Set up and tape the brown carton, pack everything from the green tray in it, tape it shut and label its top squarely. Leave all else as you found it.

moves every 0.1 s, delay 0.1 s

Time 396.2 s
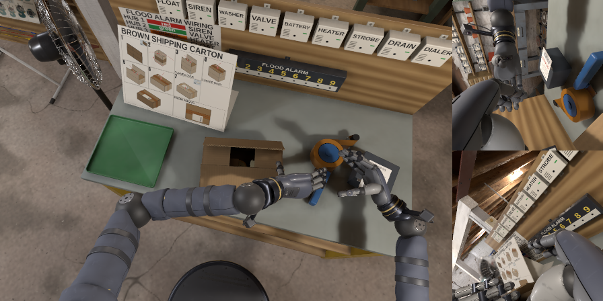C568 R580684311402495521521487597096t515488623i521606624m504606625r487607622l472603603e602694204 L551690315531557576407500538096t516512623i521394624m504393625r487393622l472397603e437684289

B500500445
B500500458
B500500475
hold
R498500502 L498500502
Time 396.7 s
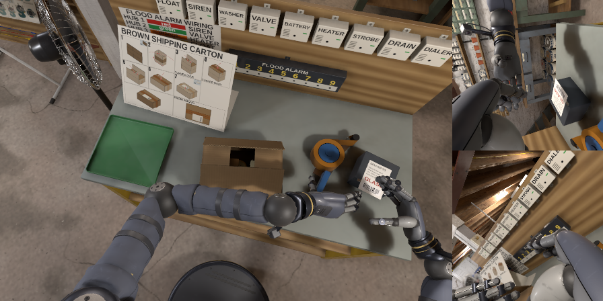C568 R597684295407495536536487592096t515488623i521605625m504606625r487607622l472603603e602694183 L570690303543557570414500552096t516512623i521394624m504393625r487393622l472397603e455684296

hold
hold
hold
hold
Rt500506501i500493501m500493500r500493500l500495503 L500526500t499494501i500511501m500507500r500507500l500506503
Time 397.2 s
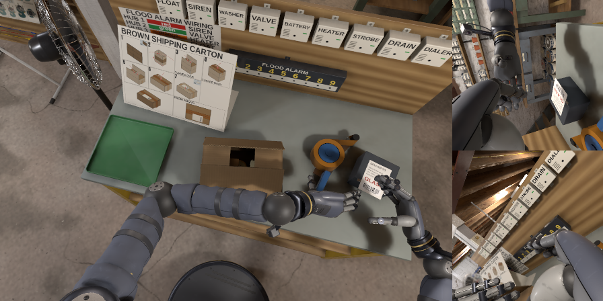C568 R597684295407495536536487592096t515488623i521605625m504606625r487607622l472603603e602694183 L569690304542557570414500552096t516512623i521394624m504393625r487393622l472397603e454684296

Rt500511501i500488501m500488500r500488500l500490505 L499552500t499488501i500516501m500512500r500512500l500510505
R498500501t500513501m500488500r500489500l500490505 L499563500t500487501i500514501m500512500l500511505
R497499500t500513500i500494498m500488500r500489500l500490504 L499558500500500500500t500487500i500512500m500512500r500510499l500511503
Rt500506500i500493499m500494500r500490500l500496502 L499536499t500488500i500511500m500512500r500511500l500510501
Rt500505500i500497500m500495500r500496500l500496501 L500512499t500489500i500504500m500512500r500511500l500505500
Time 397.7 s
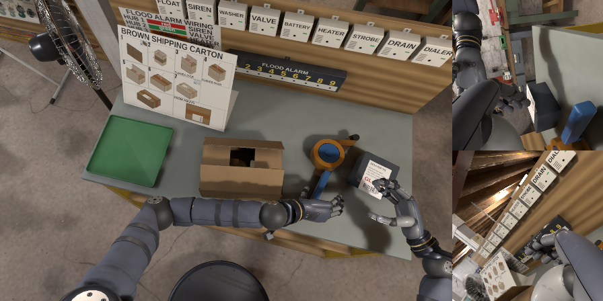C568 R596684296407495536536487592072t515504624i521591625m504591625r487592622l472590609e602694183 L569716304542558570414500551070t515496624i521414626m504409625r487408622l473413609e450694288

Rt500502500i500499500m500499500r500496500 Lt500495500i500504500m500505500r500505500l500502500
Rt500509500i500497500m500498500 Lt500496500m500504500r500505500l500501500
Rt500502500i500497500m500497500l500502499 Lt500494500i500505500m500501500
Rt500508500i500496500 Lt500498500i500501500m500502500
Rt500498500i500499500l501500500 L499499500t500493500i500504500m500503500
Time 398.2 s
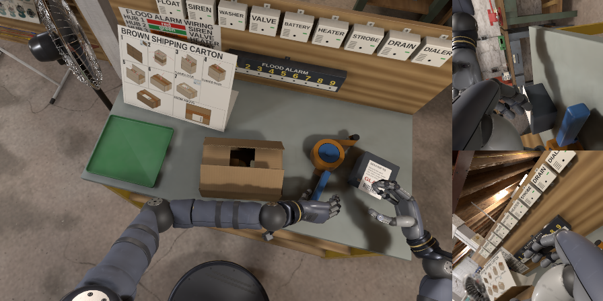C568 R596684296407495536536487592061t515510624i521586626m504587625r487586622l473584611e602694183 L569717304542557570414500551051t515486624i521421626m504418625r487418622l473417609e450695287

R499500500 L499498501t500502500i500499500m500501500
Lt500502500
Rl499501499
hold
hold
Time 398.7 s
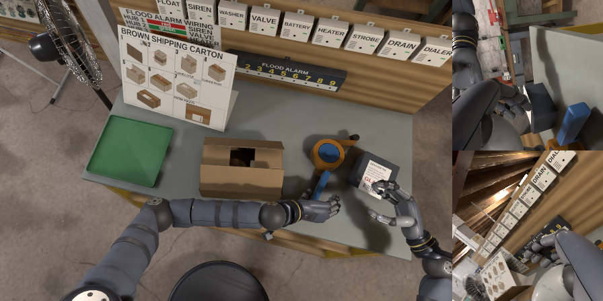C568 R596684296407495536536487592061t515509624i521585625m504586625r487586622l474583611e602694183 L569716304542557570414500551051t515486624i521420626m504419625r487419622l473417609e450695288

Rl499506498 L500513499t500495500i500505500m500505500r500505500l500505500
L500527499
Rl499506498 L500532499t500495500i500505500m500505500r500505500l500505500
L500529500t500496500i500506500m500505500r500505500l500505500
L500526499t500496500i500506500m500505500r500505500l500505500
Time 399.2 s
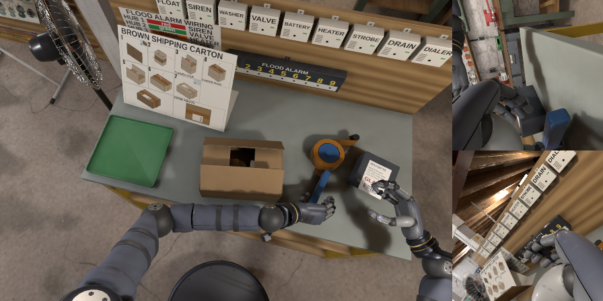C568 R596684296407495536536487592061t515509624i521585625m504586625r487586622l474584611e602694183 L569727304542557570414500551041t515482624i521426626m504425625r487424622l472423609e449698284

Rl500500499 L500521500t500496500i500506500m500505500r500506500l500505500
Rl499504499 L500515499t500496500i500506500m500505500r500506500l500505500
L500510500t500496500i500506500m500505500r500506500l500505500
L499506500t500496500i500506500m500505500r500506500l500505500
Rl500501499 Lt500495500i500506500m500505500r500506500l500505500
